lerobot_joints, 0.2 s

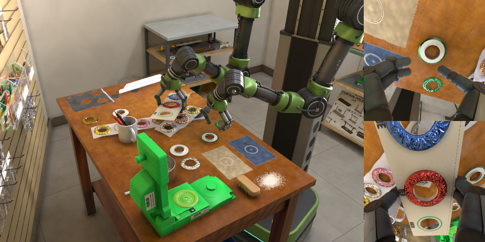R joints 8 -1 124 -27 -94 -134, 467 -315 98, 7 8 -99, -48 88 3, 79, tips 0 -48 144, 12 48 145, -12 48 145. L joints -39 9 106 29 -88 136, 411 -113 63, 0 2 -100, 1 -100 -2, 47, tips 0 33 130, 12 -32 131, -12 -32 131. Torso joints 599. Base. Camera 1387 571 827, -63 -57 -53, -67 74 1
{"right_j1.pos": 8.3, "right_j2.pos": -1.0, "right_j3.pos": 124.5, "right_j4.pos": -26.5, "right_j5.pos": -94.0, "right_j6.pos": -133.6, "right_grip.pos": 63, "right_thumb_x.pos": 0.0, "right_thumb_y.pos": -48.2, "right_thumb_z.pos": 144.5, "right_index_x.pos": 11.5, "right_index_y.pos": 47.8, "right_index_z.pos": 145.5, "right_middle_x.pos": -11.5, "right_middle_y.pos": 47.8, "right_middle_z.pos": 145.4, "left_j1.pos": -39.1, "left_j2.pos": 9.1, "left_j3.pos": 106.0, "left_j4.pos": 28.6, "left_j5.pos": -88.0, "left_j6.pos": 135.9, "left_grip.pos": 38, "left_thumb_x.pos": 0.0, "left_thumb_y.pos": 32.9, "left_thumb_z.pos": 129.5, "left_index_x.pos": 11.5, "left_index_y.pos": -31.7, "left_index_z.pos": 131.0, "left_middle_x.pos": -11.5, "left_middle_y.pos": -31.6, "left_middle_z.pos": 130.9, "t1.pos": 599.4, "forward.pos": 0.0, "left.pos": 0.0, "turn_left.pos": 0.0}

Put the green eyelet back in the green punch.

{"right_j1.pos": 9.1, "right_j2.pos": -2.2, "right_j3.pos": 124.3, "right_j4.pos": -28.7, "right_j5.pos": -92.6, "right_j6.pos": -139.6, "right_grip.pos": 51, "right_thumb_x.pos": 0.0, "right_thumb_y.pos": -18.5, "right_thumb_z.pos": 140.2, "right_index_x.pos": 11.5, "right_index_y.pos": 24.7, "right_index_z.pos": 144.4, "right_middle_x.pos": -11.5, "right_middle_y.pos": 25.1, "right_middle_z.pos": 144.4, "left_j1.pos": -40.2, "left_j2.pos": 11.7, "left_j3.pos": 100.5, "left_j4.pos": 29.7, "left_j5.pos": -85.7, "left_j6.pos": 133.3, "left_grip.pos": 37, "left_thumb_x.pos": 0.0, "left_thumb_y.pos": 32.0, "left_thumb_z.pos": 129.4, "left_index_x.pos": 11.5, "left_index_y.pos": -31.0, "left_index_z.pos": 130.9, "left_middle_x.pos": -11.5, "left_middle_y.pos": -31.3, "left_middle_z.pos": 130.8, "t1.pos": 599.5, "forward.pos": -0.1, "left.pos": -0.1, "turn_left.pos": 0.0}
